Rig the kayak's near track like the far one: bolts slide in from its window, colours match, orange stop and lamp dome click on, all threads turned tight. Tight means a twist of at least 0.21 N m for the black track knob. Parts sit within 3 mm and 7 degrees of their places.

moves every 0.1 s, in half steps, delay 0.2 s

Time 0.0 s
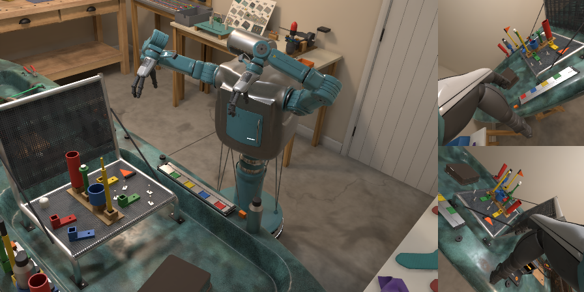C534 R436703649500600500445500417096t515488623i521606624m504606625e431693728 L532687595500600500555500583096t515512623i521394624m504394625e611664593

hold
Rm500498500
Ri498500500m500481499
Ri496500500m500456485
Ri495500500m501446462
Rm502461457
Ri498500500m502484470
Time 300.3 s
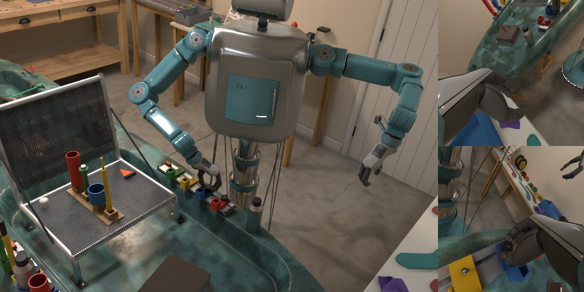C534 R508761563500600500598500479023t515527624i524565625m506564626e438693617 L642707520525595519576469558040t515481624i524426625m506426626e679646588

Rt502518495i498493498m500491497
R500500500500504500500i499493498
R500500500500526500500m499491497
R500500500500548500500
R500500500500560500500t503518495i498492498m499490496e505522550
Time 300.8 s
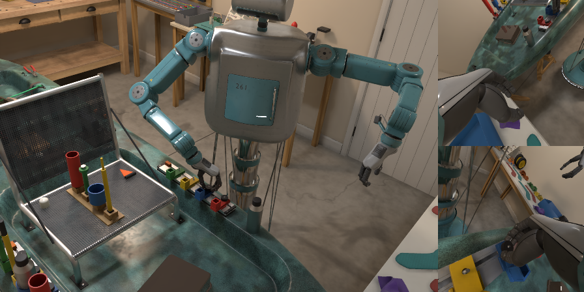C534 R507761563500600500597500476020t514529624i524564625m507564625e438693617 L642707520525595519576469558040t515481624i524426625m506426626e679646588

R499500498500562500500t506521493i498491497m500488495
R499500498500562500500t507523492i498490497m500486494
R498500496500562500500t508523492
R497500497498562501500t509524492i498491497
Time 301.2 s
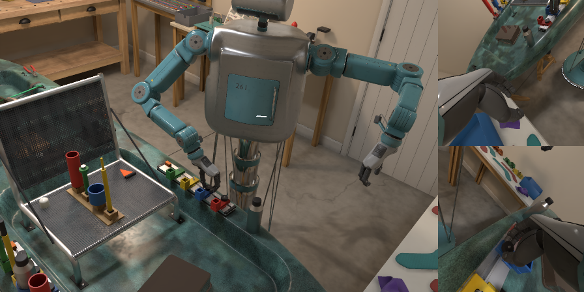C534 R508761563500600500575500434020t510529623i524563625m507565625e440699629 L643707520525595519576469558040t515481624i524426625m506426626e679646588

R497498497498560501500t510524492m498486494
R497498499498538501500
hold
R497500497501504502500
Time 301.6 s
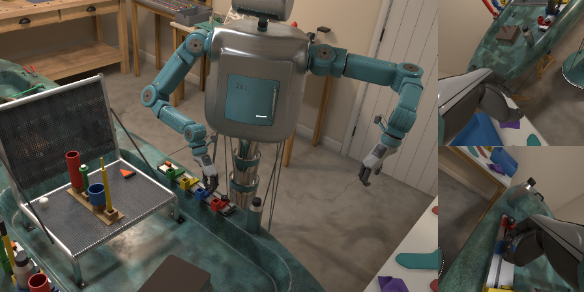C534 R508761563501600500546500411019t510530623i524562625m507565625e447705637 L643707520525595519576469558040t515481624i524426625m506426626e679646588

Rt511523492i498491497
hold
Rt509518495i498493498m499490496
R497500497500496500500t503506499i499498500m500496499
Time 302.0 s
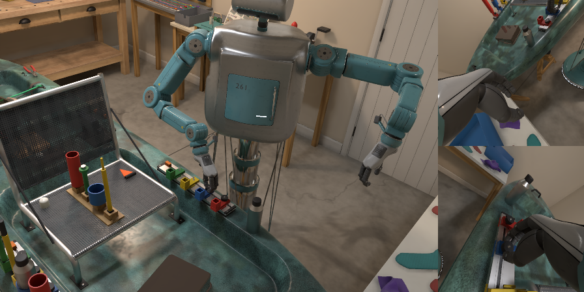C534 R508761563500600500543500410019t511530623i524563625m506564625e448706638 L643707520525595519576469558040t515481624i524426625m506426626e679646588

R497500497500488500500t499500500i500501500m500501500
R497500499498462501500t500499500i500501500
R500500500498436501500t500499500i500501500m500502500
R500500500500422500500t500498500i500502500m500503500
